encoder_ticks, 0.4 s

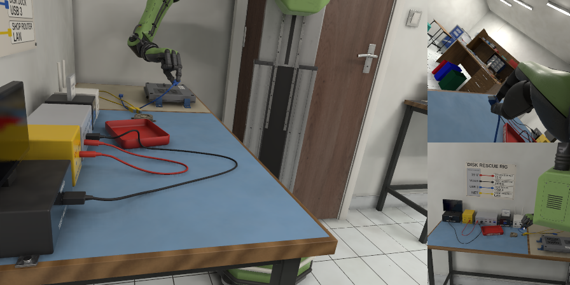R joints -46 68 82 60 31, 302 -393 119, 51 40 -77, 41 68 62, 0, tips 16 39 124, 17 58 125, 7 45 63, -11 43 56. Torso joints 771. Base. Camera 1301 -195 268, -94 -5 -33, -9 99 10
1528,2820,2976,2727,2402,0,16,39,124,17,58,125,7,45,63,-11,43,56,771,0,0,2048

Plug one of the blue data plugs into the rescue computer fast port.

1564,2749,3096,2507,2430,0,18,55,118,19,41,119,7,45,63,-11,43,56,771,0,0,2048
